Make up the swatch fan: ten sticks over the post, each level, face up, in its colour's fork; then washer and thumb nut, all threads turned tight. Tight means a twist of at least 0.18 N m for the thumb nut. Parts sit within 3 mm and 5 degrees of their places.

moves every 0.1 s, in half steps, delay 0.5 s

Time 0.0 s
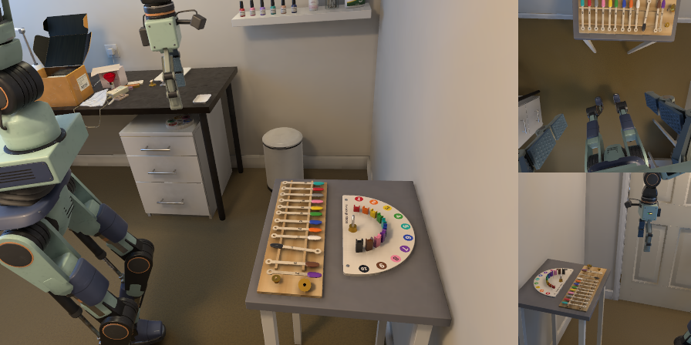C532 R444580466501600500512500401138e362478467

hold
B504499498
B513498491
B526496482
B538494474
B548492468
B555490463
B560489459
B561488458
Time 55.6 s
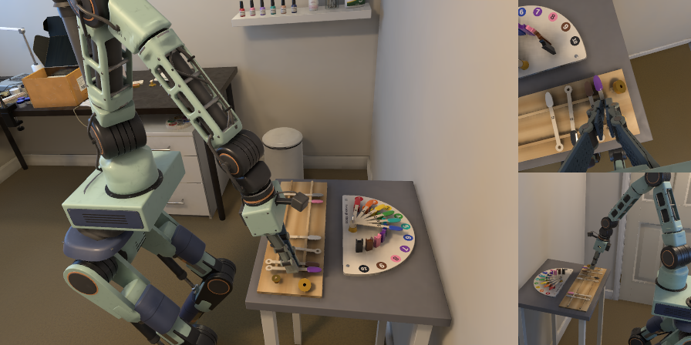C532 R503647395528596495482500402006e430515427

R592500547499526498500e565524527
R592500547499524498500
R590502545499524498500
R584504543499524498500
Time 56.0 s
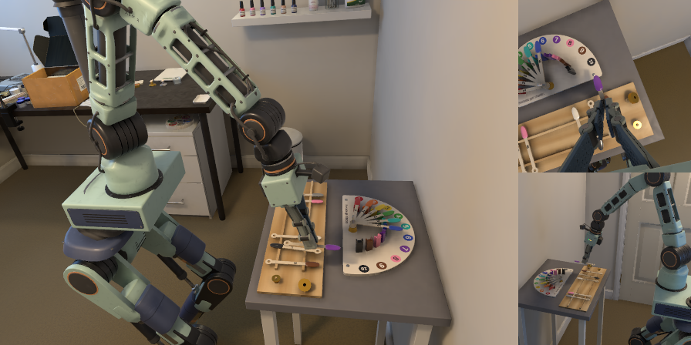C532 R518640403526596492469501405006e439516434

R573504538499520498500
R548512524502512499500
R520518510502506499500
R507512502
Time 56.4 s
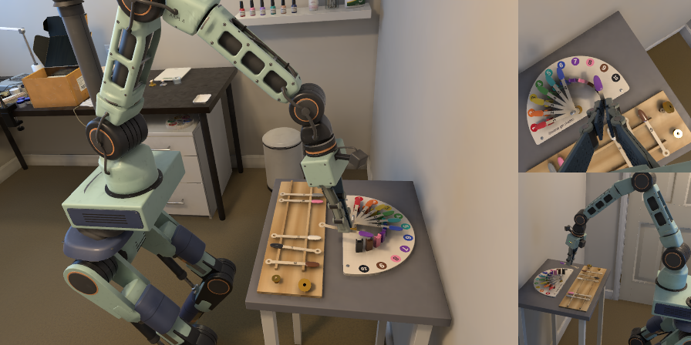C532 R538640413524596487451500413006e454522440

R501504502
hold
hold
hold
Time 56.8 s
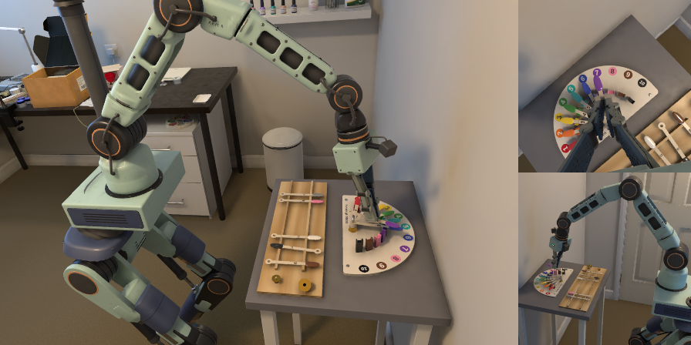C532 R552642420522596484441500420006e463528444

hold
R500502500500506500500
R500504500498510501500
R500506500
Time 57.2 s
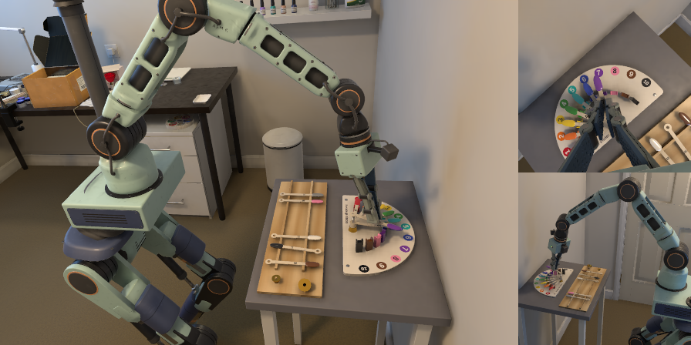C532 R552643420523596484440501420006e463528444

R502510499
R500516497500496500500
R500518497
R502512499502504499500
R501506502500510500500
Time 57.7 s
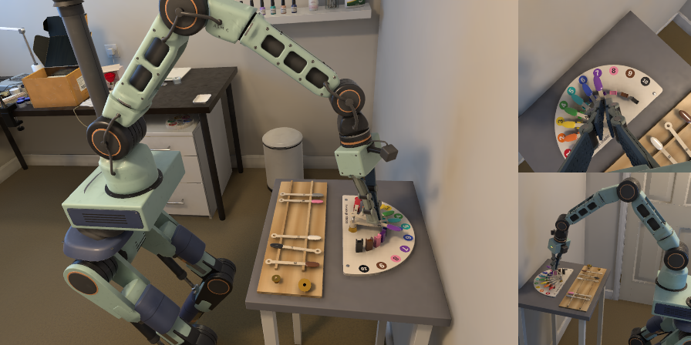C532 R552643420521596482437500422006e464529445

R500502503499500498500
R498502501499490498500
R498502501500498500500
R500502503500510500500
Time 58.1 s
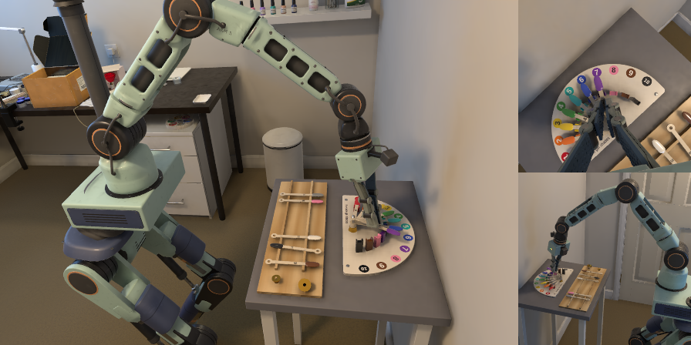C532 R552646420521596483438500422006e466530445

R501502502500506500500
R501504502500498500500
R500504500500496500500
R500502500
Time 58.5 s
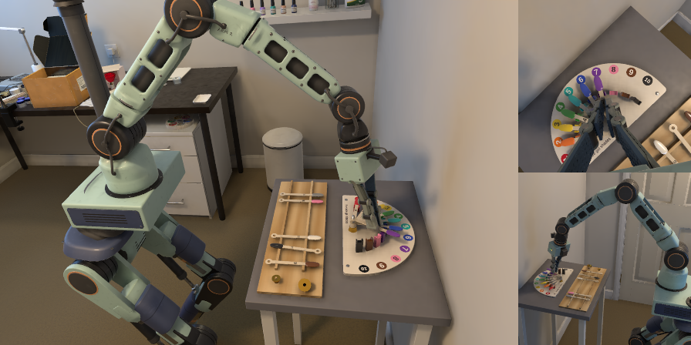C532 R552647420522596483438500421006e465530445

hold
hold
R500504500
R500506500500500500510
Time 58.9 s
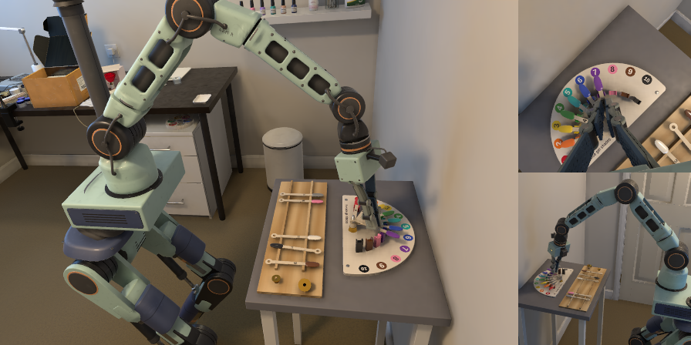C532 R552648420522596482436500423006e466531446

R500504500500500500508
hold
hold
hold
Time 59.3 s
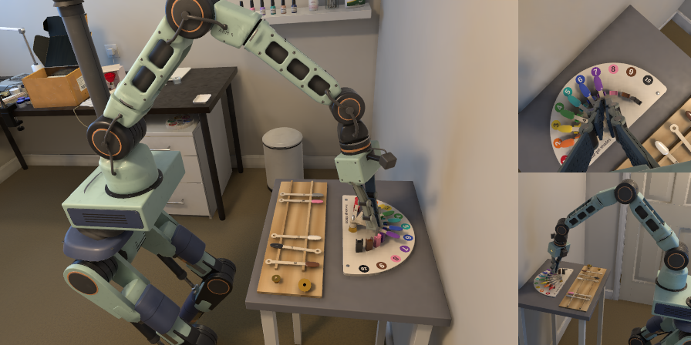C532 R552648420522596482437500423006e466531446

R500490500
R497476502501498502500
R485462513502494503500
R470458530504488505500
R450472550506480508500
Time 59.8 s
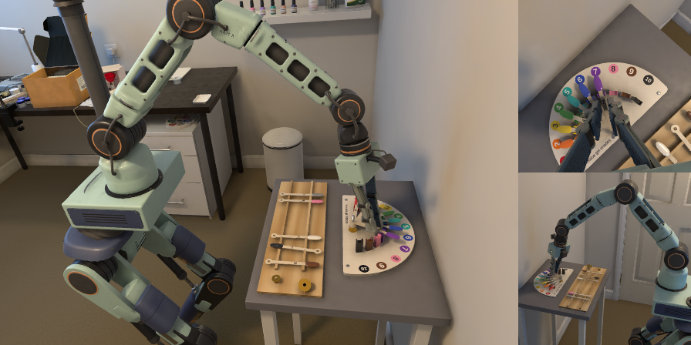C532 R552648420522596482437500423014e466531446

R435490563508474511500
R429500569508474514500
R428500571508474514500
R428500571508472514500
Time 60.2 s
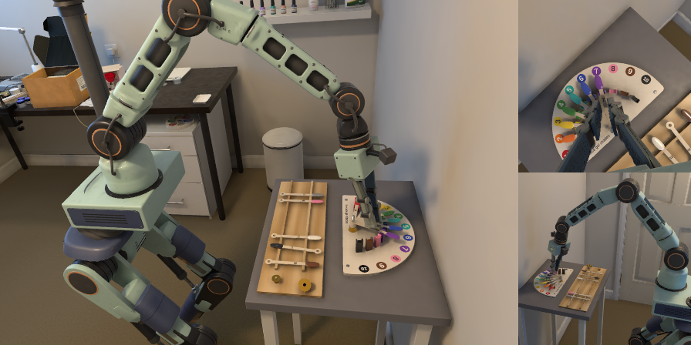C532 R550643422521596484439500421014e461527446

R428502568506472515500
R428504568505474516500
R433510564505476516500
R447526549504480512500
